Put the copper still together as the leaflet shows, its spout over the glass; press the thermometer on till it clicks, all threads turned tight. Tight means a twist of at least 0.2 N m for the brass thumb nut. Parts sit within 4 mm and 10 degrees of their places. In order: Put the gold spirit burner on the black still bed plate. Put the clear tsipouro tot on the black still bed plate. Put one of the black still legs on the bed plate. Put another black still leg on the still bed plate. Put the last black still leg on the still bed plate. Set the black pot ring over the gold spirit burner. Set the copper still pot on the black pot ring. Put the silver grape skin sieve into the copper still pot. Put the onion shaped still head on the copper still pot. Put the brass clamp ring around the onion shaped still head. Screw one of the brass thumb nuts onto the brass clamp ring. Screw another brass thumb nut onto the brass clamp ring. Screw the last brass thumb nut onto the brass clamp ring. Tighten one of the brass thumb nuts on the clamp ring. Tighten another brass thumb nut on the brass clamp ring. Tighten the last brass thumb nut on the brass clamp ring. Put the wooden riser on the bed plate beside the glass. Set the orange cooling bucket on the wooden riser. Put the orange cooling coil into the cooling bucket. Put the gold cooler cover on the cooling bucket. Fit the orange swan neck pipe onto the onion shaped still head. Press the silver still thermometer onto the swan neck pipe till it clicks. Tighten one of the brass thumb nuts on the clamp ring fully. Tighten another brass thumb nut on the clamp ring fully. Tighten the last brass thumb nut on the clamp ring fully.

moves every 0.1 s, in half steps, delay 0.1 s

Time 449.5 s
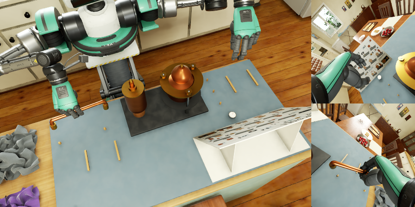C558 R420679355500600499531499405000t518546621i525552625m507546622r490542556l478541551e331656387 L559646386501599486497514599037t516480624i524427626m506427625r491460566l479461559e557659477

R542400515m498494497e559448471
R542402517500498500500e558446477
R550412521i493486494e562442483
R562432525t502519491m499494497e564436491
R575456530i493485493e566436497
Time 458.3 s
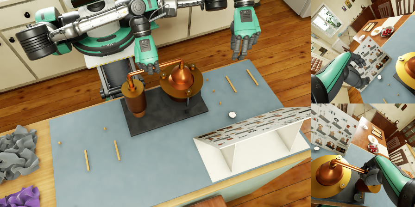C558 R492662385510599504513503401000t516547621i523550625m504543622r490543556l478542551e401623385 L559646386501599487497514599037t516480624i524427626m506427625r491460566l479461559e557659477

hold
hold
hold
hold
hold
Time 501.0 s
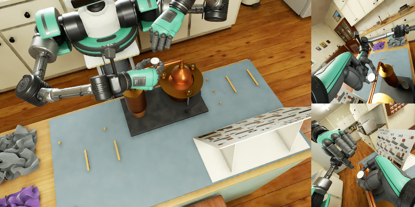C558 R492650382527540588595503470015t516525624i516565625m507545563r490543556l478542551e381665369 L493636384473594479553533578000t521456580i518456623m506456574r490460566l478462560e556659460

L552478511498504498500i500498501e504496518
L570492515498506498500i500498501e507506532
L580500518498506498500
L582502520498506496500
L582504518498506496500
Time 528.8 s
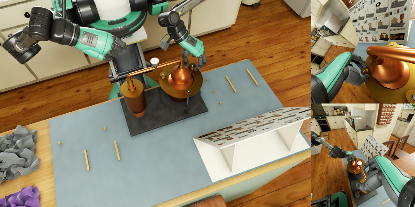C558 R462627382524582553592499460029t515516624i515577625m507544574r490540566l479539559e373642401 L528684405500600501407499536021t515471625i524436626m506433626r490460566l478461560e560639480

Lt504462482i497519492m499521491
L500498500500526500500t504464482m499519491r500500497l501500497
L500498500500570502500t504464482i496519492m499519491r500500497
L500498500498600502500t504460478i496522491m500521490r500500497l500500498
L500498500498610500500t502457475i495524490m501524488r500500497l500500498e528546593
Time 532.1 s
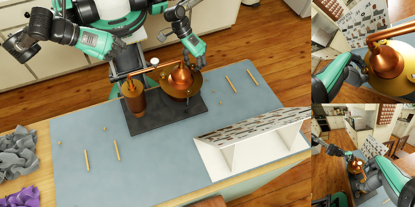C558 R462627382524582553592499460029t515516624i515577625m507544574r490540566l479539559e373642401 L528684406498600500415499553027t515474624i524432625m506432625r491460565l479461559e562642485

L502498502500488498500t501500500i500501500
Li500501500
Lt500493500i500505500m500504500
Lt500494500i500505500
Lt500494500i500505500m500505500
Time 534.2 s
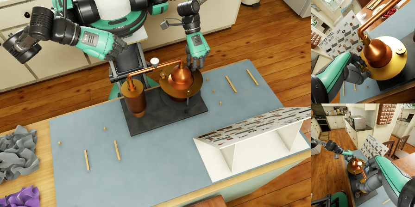C558 R463627383524582553592499460029t515516624i515577625m507544574r490540566l479539559e373642401 L528684406499600500465499594010t525464623i524436625m500443623r491459557l479460552e566650499

L500498496500500500500t505503500i500499500m506501499
Lt503503500i500498500m504501499
Lt500502500i499498500m502499499
Lt500502500i500497500m501498499
Lt494509501i500493500m500492500r500500502l500500502
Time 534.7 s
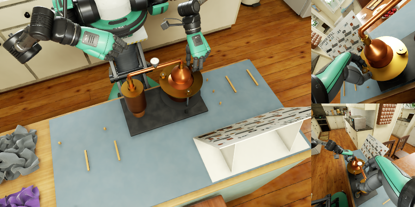C558 R463627382524582553592499460029t515516624i515577625m507544574r490540566l479539559e373642401 L529684406499600500465500594019t530470623i524433626m508438624r491460558l478461553e566650499

Lt490508501i500495500m500490501l500500503
Lt489506501i499498500m499490502r499499504l501501503
Lt492502500m499496501r499500504l501501503
Lt495501500m499500501r500500504
Lt497500500m499502500r500500502l500500502
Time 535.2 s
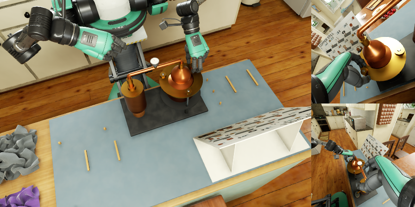C558 R462627383524582553592499460029t515516624i515577625m507544574r490540566l479539559e373642401 L528684406499600500465500594035t518478625i524428626m507427625r490460562l479461557e566650499

Lr500500502
Lr500500502l500500501
Ll500499501
hold
hold
L500500502
hold
hold
L500500500
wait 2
Rt500497501i501505502m499500505
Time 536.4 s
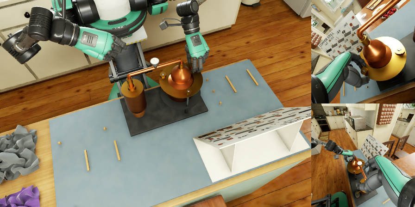C558 R462627382524582553592499460029t515516624i515577625m507544574r490540566l479539559e373642401 L528684406499600500464500593034t515478624i523428626m506428625r490460566l478461559e566650499

Rt500489502i503514502m499504523
Rt500479500i505521500m498527543
Rt500477498i507520498m499552544
Rt500483497i506515497m500552527
Rm503538508
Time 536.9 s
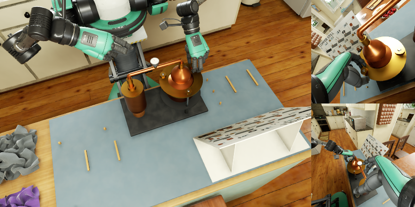C558 R462627382524582553592499460081t515494624i521601625m504579623r490540566l479539559e373642401 L528684406499600500464500593034t515478624i523428626m506428625r490460566l478461559e566650499

Rm502518500
hold
hold
hold
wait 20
R502502504500504502500t500507501i500494501m500497500 L502488500
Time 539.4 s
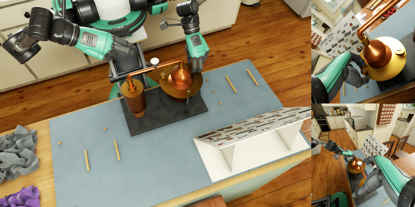C558 R462627382524582553592499460096t515488623i523606624m506606625r490540566l479539559e373642401 L528684406499600500464500593034t515478624i523428626m506428625r490460566l478461559e566650499

R504506506498510504500t500513501i500487501m500492500 L506476502500502500500
R506510512496518506500t500516501i500484501m500488500 L520462502500506500500e498488512
R508514516494524508500t500514500i500487500m500488500 L536454505500508500500e500496518
R512518520494530510500t500513500i500487500m500488500 L556450507500512500500e501506526
R514520522494534512500t500514500i500487500m500488500 L574454507502516500500
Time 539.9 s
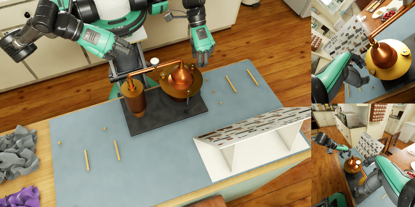C558 R464629385527584546585502447069t515506624i523588625m506593625r490540566l479539559e370641402 L534675406500600500469500595034t515478624i523429626m506428625r490460566l478461559e566649502

R514520522492534512500t500513500i500487500m500488500 L578456508500518500500
R514522522492534512500t500505500i500495500m500488500 L570464507500516500500
R514522522492534512500t500502500i500495500m500489500 L550476505500512500500
R514520522492534512500t500502500m500495500 L532484503500508500500
R514520522494534512500m500496500 L514492500
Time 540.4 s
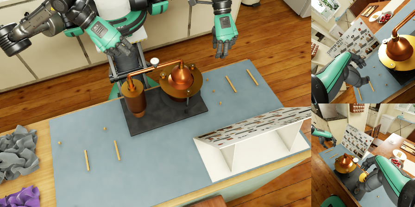C558 R468636390530590531563506422041t515518624i523574625m506575625r490540566l479539559e366637405 L551666408499600501482499598034t515478624i523429626m506428625r490460566l478461559e567651507

R516522522494534512500t500501500m500499500e512466512 L504498500
R516522522494534514500t500508499i500496500m500495499r500500499l500500499
R516520522492534514500t500502500i500499500m500499500r500500501l500500501
R516522522492534512500t501510498i500496499m500495499r500500499l500500499
R516522522494534512500t500497500i500502500m500502500r500500501l501500501
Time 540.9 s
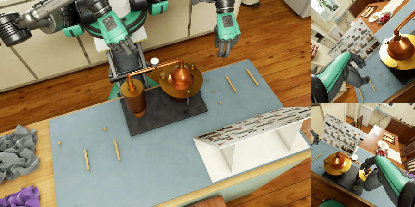C558 R472642396526595516534506406031t515524624i523570625m506571625r490540566l478539559e371628407 L552666408499600501483499599034t515478624i523429626m506428625r490460566l478461559e567652507

R516520522494534512500t500497501
R516522522492532512500m500503501
R516524520492532512500
R516526518494530510500
R516532512496524508500e544482511
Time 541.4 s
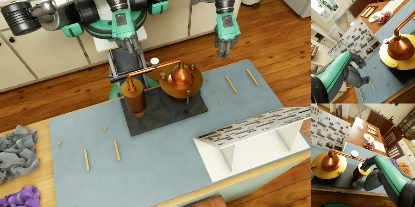C558 R477649401518598502503502400035t515522625i523572625m506573625r490540566l479539560e383620410 L552666408499600501483499599034t515478624i523429626m506428625r490460566l478461559e567652507

R518542504498516506500e538490507
R518550496498508504500
R518556492
R518560490
R518560490500500500500 L500498500
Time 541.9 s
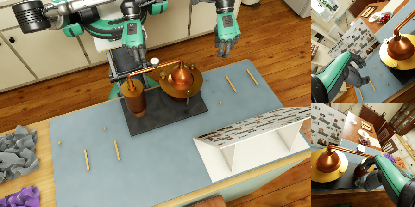C558 R482662401514599498492500400035t515522625i523572625m506573625r490540566l479539560e392619411 L552666408499600501483499599034t515478624i523429626m506428625r490460566l478461559e567652507

R516556492
R516548494
R512534494
R506522496
R502510498
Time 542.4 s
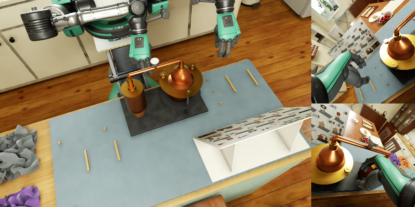C558 R486675399514599499492500400035t515522625i523572625m506573625r490540566l479539560e397624407 L553666408499600501483499599034t515478624i523429626m506428625r490460566l478461559e567651507

hold
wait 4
R498498500
hold
hold
hold
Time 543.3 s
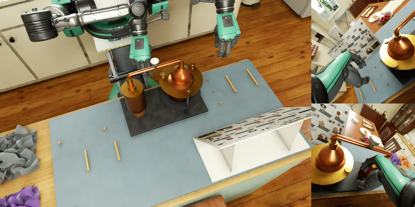C558 R486676399514599498492500400035t515522625i523572625m506573625r490540566l479539560e397625407 L552665408499600501483499599034t515478624i523429626m506428625r490460566l478461559e567651507

R508504498e504494504
R518510496500498500500
R528514495500494500500
R536518493502492500500
R534520493
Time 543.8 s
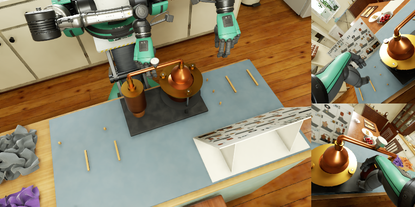C558 R490678398514599499495500400035t515522625i523572625m506573625r490540566l479539560e400625407 L552665408499600501483499599034t515478624i523429626m506428625r490460566l478461559e567652507

R528516495500498500500
R522512498
R516510498
R512508498
R508506498
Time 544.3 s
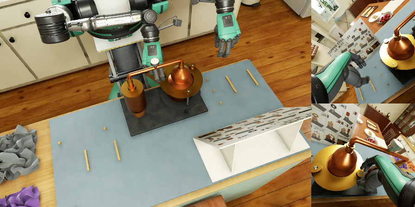C558 R497682397514599500496500400035t515522625i523572625m506573625r490540566l479539560e406628407 L552665408499600501483499599034t515478624i523429626m506428625r490460566l478461559e567652507

hold
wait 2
R502500500
R506502498
hold
hold
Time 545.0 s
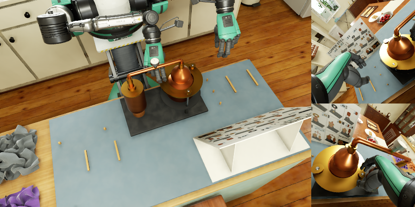C558 R498683396514599500496500400035t515522625i523572625m506573625r490540566l479539560e408628407 L552665408499600501483499599034t515478624i523429626m506428625r490460566l478461559e567652507

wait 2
Rt500505500i500498500m500497500
Rt500507500i500496500m500495500
Rm500495500
Rt500506500i500496500m500495500
Rt500505500i500496500m500495500
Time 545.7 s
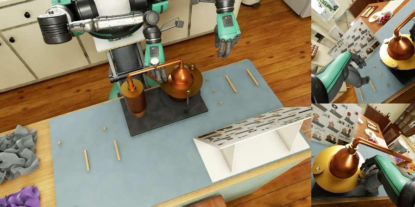C558 R499683396514599500496500400026t515527625i523568625m506568625r490540566l479539560e408628407 L552666408499600501483499599034t515478624i523429626m506428625r490460566l478461559e567652507

Rt500500499i500496500m500495500
Rt500499499i500496500m500499500
Ri500496500m500500499
Ri500498500
Rt502521494i499492497m500489496r500500498l500500499
Rt504536485i498484494m499481492r500500497l500500497
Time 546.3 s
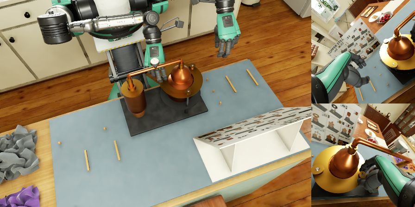C558 R499683396514599500496500400022t515527624i524563626m506566625r490540566l479539560e408628407 L552666408499600501483499599034t515478624i523429626m506428625r490460566l478461559e567652507

Rt503533486m499483493
R500498500500502498500t504536483i497483493m499481491r500500497l501500497
R500498500500514498500r500500497l501501497
R500498500500528500500i497483493r500500497
R500498500500534502500t504537482i497482493m498480491r500500497l500500498
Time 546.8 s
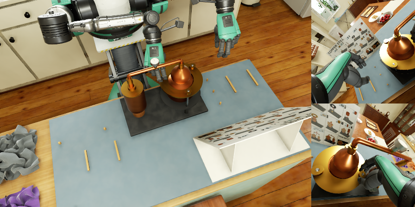C558 R499683396515599499492501400016t515531624i524562625m507564625r490540562l479539556e409629407 L552665408499600501483499599034t515478624i523429626m506428625r490460566l478461559e567652507

R500498502498536500500t507541478i496480492m498477489r500500497l500500498e534494517
R498498502498536500500t509545473i496478490m498475486l500500498
R498498500500536500500t512547470i496476488m501473485r500501498l500501498e536510511
R498498500500536500500i494478489e530524503
R498496500500536500500i492483492m498470484r499501499l500501499
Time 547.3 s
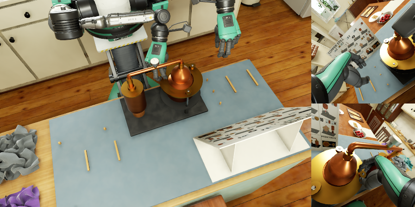C558 R499683396513599495460500408012t511533623i528556623m506565625r491540558l479540552e418629411 L553666408499600501483499599034t515478624i523429626m506428625r490460566l478461559e567651507

R494498502500536500500t516546471i496480490r499501499l500501499
R494498502500536500500
R498498502500536500500t518546471i492486492m498469482r500501499l500501499
R498496500500534500500
R498496500500522500500t520545471i491484491m498468482r500502499
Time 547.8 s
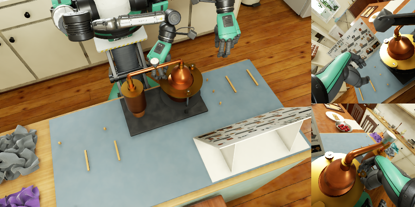C558 R499683396510599491432500426010t507535622i529554623m507566626r490541557l478541551e427633414 L553665408499600501483499599034t515478624i523429626m506428625r490460566l478461559e567651507

hold
Rt523544471i494481490m499468481
Rt524545470
Rt515539479i499485493m500475487
Rt490495503i503498499m499498499
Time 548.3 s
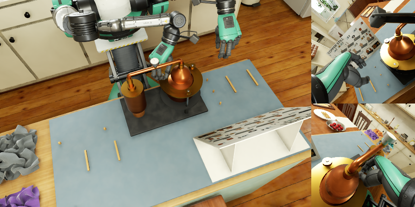C558 R499684394508599489425499434000t526553615i518554622m506560623r490543556l478542551e429634415 L553666407499600501483499599034t515478624i523429626m506428625r490460566l478461559e567652507

Rt482469515i503507503m498510504
R506494520500498500500t481469514i501508503m497511504
Rt482472511i501505501m499507502
Rt484478506i501502500m498504500
Rt482473506i501505500m498506500r500499501l500499501
